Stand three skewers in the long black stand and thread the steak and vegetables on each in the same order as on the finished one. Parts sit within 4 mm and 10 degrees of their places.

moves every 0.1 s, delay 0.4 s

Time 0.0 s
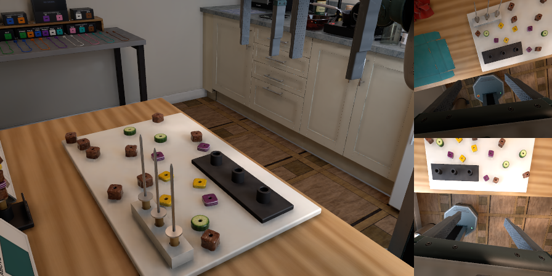C527 R534554488500600500455500589128e563454562 L549540401500600500455500589128e607488341

R502499500 L502499499
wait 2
L503499498 B501498500
L504499497 B501497499
L505499496 B501497499
L505500496 B501497499
L507499494 B502495499
L508499493 B502494498
L508499493500499500500 B502494498
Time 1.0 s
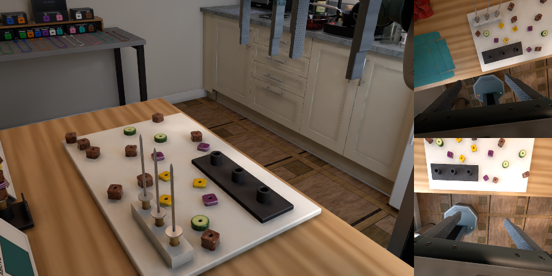C527 R533554489500600500455500589128e563454562 L549540401500600500455500589128e606488341

L509499492 B502494498
L510499491 B503493498
L511499489 B503492498
R501499499 L511500489 B503491498
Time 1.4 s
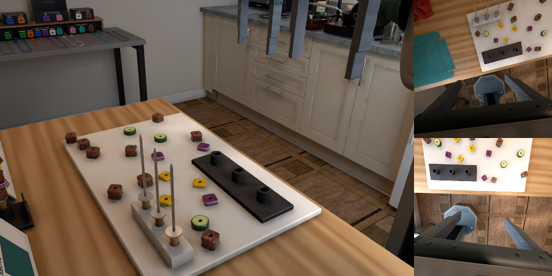C527 R532554491500600500455500590128e562454564 L549540401500600500455500590128e606489341

L512500489500499500500 B503490497
L513499488 B503490497
L514499487 B504490497
L514499486500499500500 B504489497
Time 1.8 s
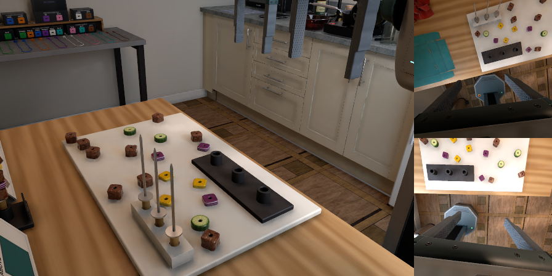C527 R529554494500600500456500590128e560454567 L549540402500600500455500589128e605489340

L515499485 B504488497
L515499485 B504488497
L516499484500499500500 B504487496
L517499483 B505486496
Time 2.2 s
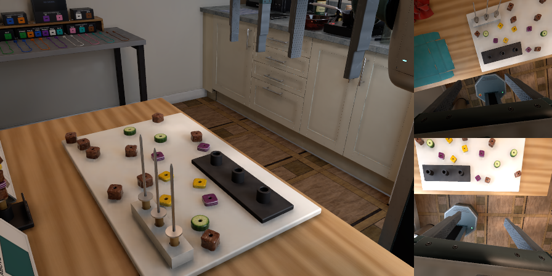C527 R526554498500600500457500590128e558454571 L549540402500600500455500589128e605489340

L518499483500499500500e518500486 B505486496
L518499483500499500500 B505486496
L518499482 B505486496
L519499481500499500500 B505485496
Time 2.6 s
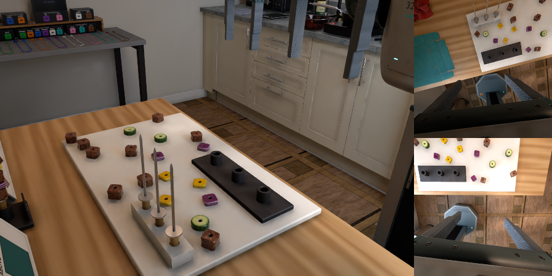C527 R523554504500600500458500591128e555454576 L548540402500600500455500590128e604490340

L519499481 B505485496
L520499480500499500500 B505484495
L520499481500499500500 B506484495
L520499480 B506484495
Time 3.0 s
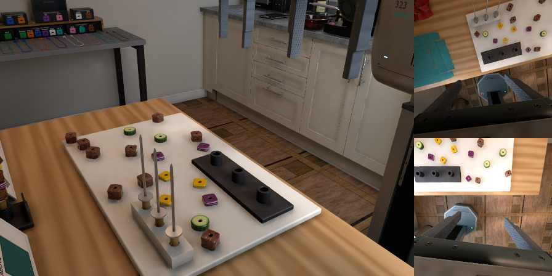C527 R519554510500600500459500591128e551454581 L548540402500600500455500590128e604490341

L520500480500499499500 B506484496
L521500479500498499500 B505483496
L522499479 B506483495
L522499479e524503487 B506483495
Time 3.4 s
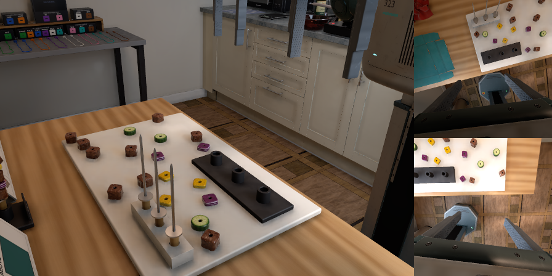C527 R514554517500600500460500592128e548454588 L548540402499600500456500590128e604492341

L521499479500499500500 B506483495
L521500478 B505483495
L521499479500499500500 B506483495
L522499479499499500500 B506483495
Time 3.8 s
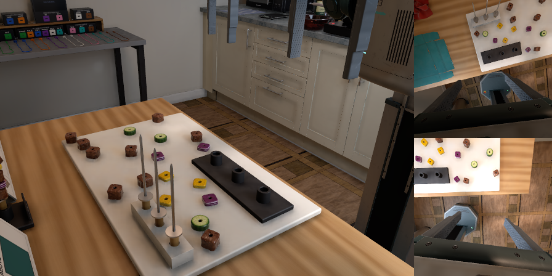C527 R510554524500600500461500592128e544454595 L548540402500600500455500590128e605494342

L521499479499498500500 B506483496
L520500479 B506483495
L521499480 B506483495
L521499480500499500500 B506483495
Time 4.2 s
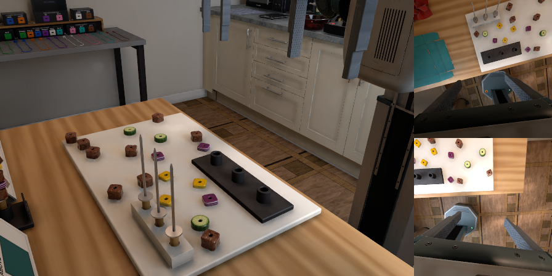C527 R505554532500600500463500593128e541454602 L548540402500600500456500590128e606495344

L521499480e526505491 B505483496
L520499480500499500500e526505491 B505484496
L520499480500499500500e525506492 B506484495
L520499480500498500500e524506493 B506484495
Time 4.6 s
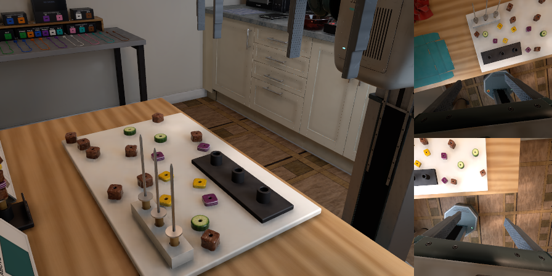C527 R500554539500600500464500593128e537454609 L548540402500600500456500590128e607497346

L519500480 B505484496
L518499482 B505485496
L519499482500499500500 B505485496
L518499482 B505486496
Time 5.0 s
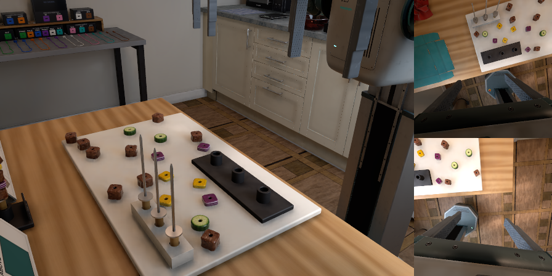C527 R496553547500600500465500594128e534454616 L548540403499600500456500590128e609499349

L518499483 B505486496
L517499483500499499500 B505487496
L516499484 B505487496
L516499485 B504487496
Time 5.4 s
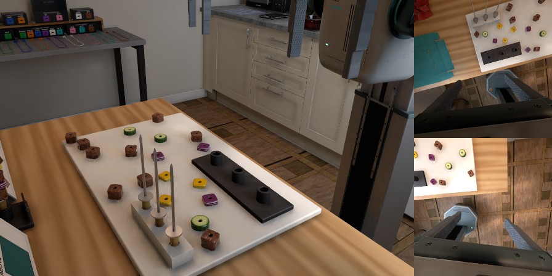C527 R492554554500600500466500594128e531454622 L548540402499600500456500590128e611502352

L516499485499499500500 B504488497
L515499487 B504489497
L514499487 B504489497
L513500487500499500500 B503489497
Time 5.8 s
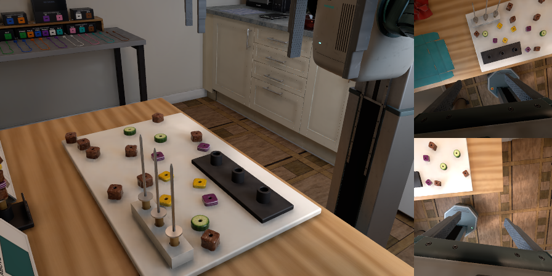C527 R489554560500600500468500595128e528454628 L548540402500600500456500590128e612504355

L512499488 B503490497
L512499489500499500500 B503491497
L511499490 B503492498
L510500490500499500500 B503493498
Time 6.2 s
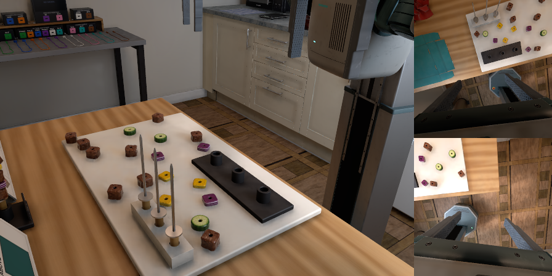C527 R486553565500600500468500595128e526454633 L548540402500600500456500590128e613506359

L509500491 B503493498
L509499492 B502494498
L508499494 B502494499
L508499495 B502495499
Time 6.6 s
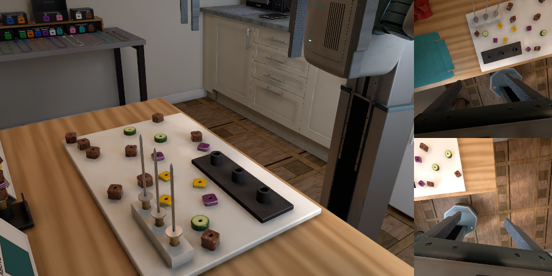C527 R484554569500600500469500595128e524454637 L549540402500600500456500590128e614508361

L506499496 B502496499
L505499496 B501497499
B501497499
L504499498500499500500
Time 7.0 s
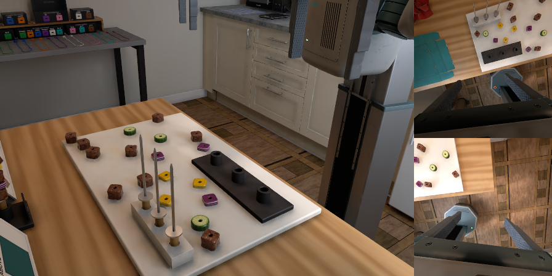C527 R483554572500600500470500595128e523454640 L549540402500600500456500590128e615509363

hold
L502499500
hold
L501499500
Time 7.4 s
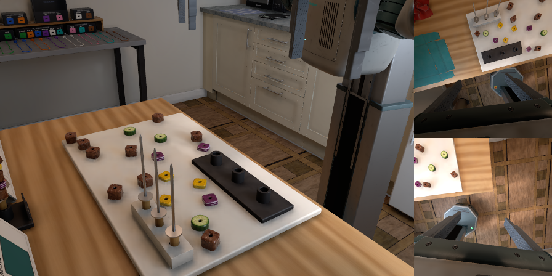C527 R482554573500600500470500595128e522454641 L549540402500600500456500590128e615510364

hold
hold
R498498515500504500500e500514517 L487500501500495500460
R495497529500508500500e504523530 L473501500500490500460
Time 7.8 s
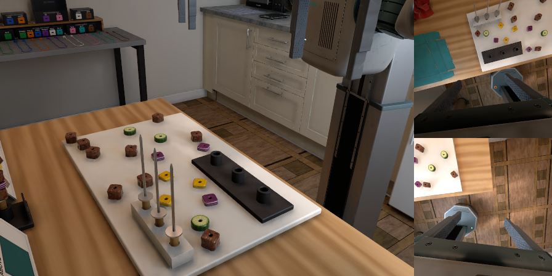C527 R482554573500600500470500595128e522454641 L549540401500600500455500589128e616510364

R492497539500511500500 L453505499500483500460
R491497540500511500500 L440508499500479500460
R494498529500508500500 L432513498499476500460
R497498516 L429517496499474501472e444494510
L429520495499474501500e445495512
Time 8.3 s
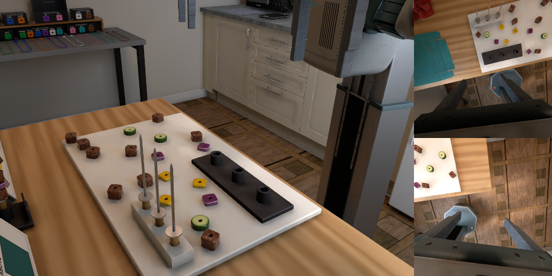C527 R482553575500600500472500596128e523457646 L547541401500600500453500588098e613510365

L429521495499473501500
L430522496499473501500
L430522497499473501500
L429522497499474501500
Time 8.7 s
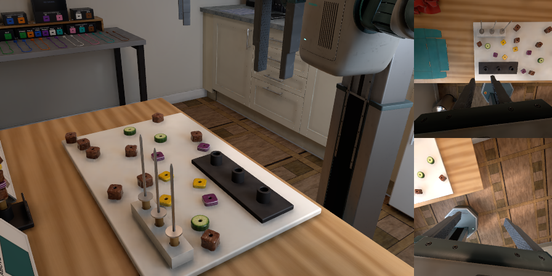C527 R479553587500600500483500598128e526463654 L525544401501600500431500573031e597508367

L429522496499474501500
L430524496499474501500e442503529
L434525496499475502500
L448527497499480502500
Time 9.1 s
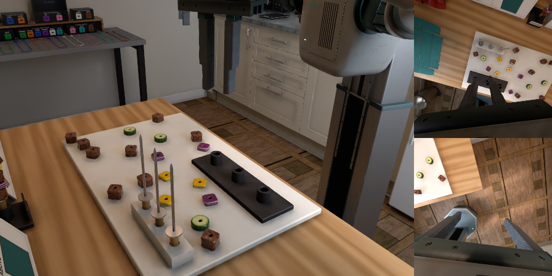C527 R479552587500600500483500599128e527463654 L502551399501600500413501549030e579507372

L465526498499487502500
R502499500 L482519499
L493510499
L499503499500499501500
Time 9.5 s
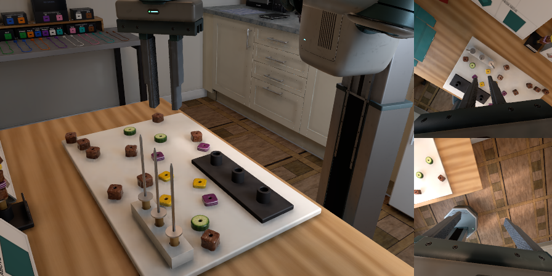C527 R479552587500600500483500599128e527463654 L479559398502600500403502522030e560508380

hold
L501499500
hold
hold
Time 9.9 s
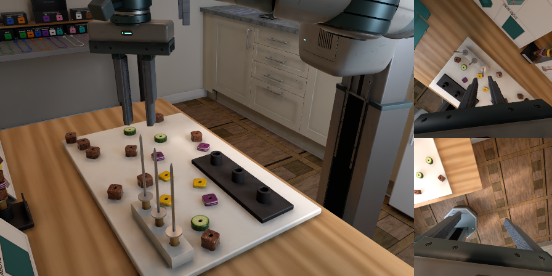C527 R479553587500600500483500599128e527463654 L470566397501600500401501511030e553511384

hold
R502498500 L502498501
hold
L502498500
L502498500
hold
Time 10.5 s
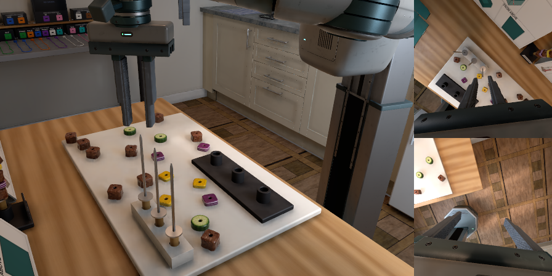C527 R479553587500600500483500599128e527463654 L470566397500600500401500511030e553511384

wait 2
L501508499
L501518499
L501529498
L501534499
L501532499
